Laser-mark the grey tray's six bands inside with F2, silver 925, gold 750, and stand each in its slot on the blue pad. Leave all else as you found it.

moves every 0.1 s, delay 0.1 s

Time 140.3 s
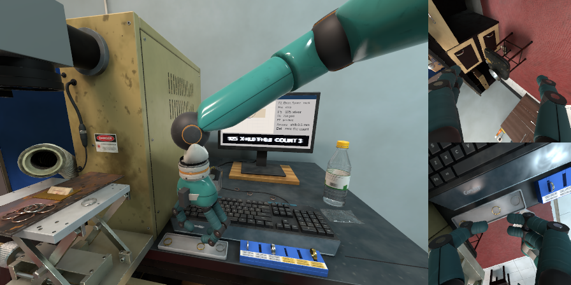C512 R491567324506600504586497449029t500473629i512519630m488519630e551469326 L435612173458557571476568431126t500575645i512426647m488426647e492517105 E464512

R499499501500498500500t500504500
Rt500504500i500499500
Rt500502500i500500501
Rt500501499i500498499m500498499
Rt500502500i500499500m500500501
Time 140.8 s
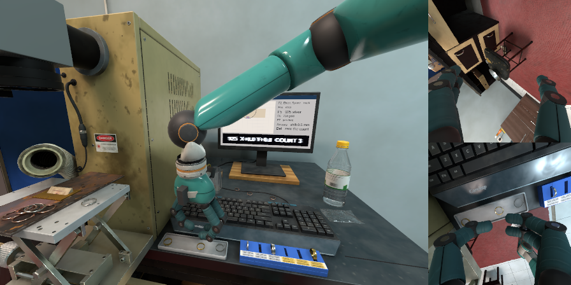C512 R490566325507600505590496457018t500481629i512516630m488516630e550469325 L435612173458557571476568431126t500575645i512426647m488426647e492517105 E464512

Rt500502499i500498499m500499499
Rt500504499i500497499m500498499
Rt500501500i500501500m500501500
Rt500500501m500501501
R500501501i500502501
R501507503
R503513505
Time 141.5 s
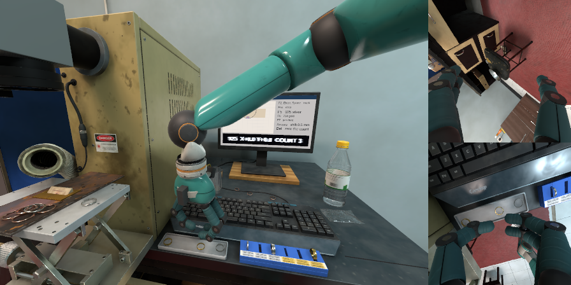C512 R490566325507600505590496456016t500483629i512516630m488516630e550469325 L435612173458557571476568431126t500575645i512426647m488426647e492517105 E464512

R504518506
R504519506e497509499
R502515504e496506499
R501510502
R501509500
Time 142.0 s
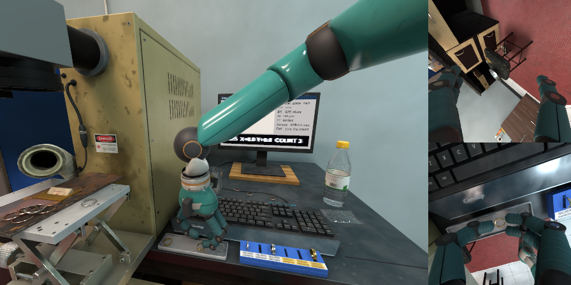C512 R491575328507600505590496456016t500483629i512516631m488516631e549474325 L434613173458557571476568431126t500575645i512426647m488426647e492517105 E464512

R500506501
R500504501
R500501500
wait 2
Rt500501500i500499500
Rt500503499i500498499m500498499
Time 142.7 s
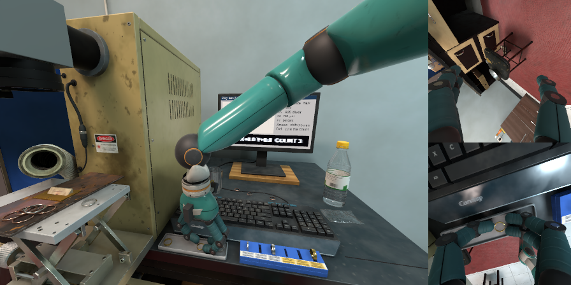C512 R491578328507600505590496456016t500483629i512516631m488516630e548476325 L435613173458557571476568431126t500575645i512426647m488426647e492517105 E464512

Rt500505498i500497499m500497499
hold
R500499500t500502499
R500498500
R500496501m500497499
R500495501
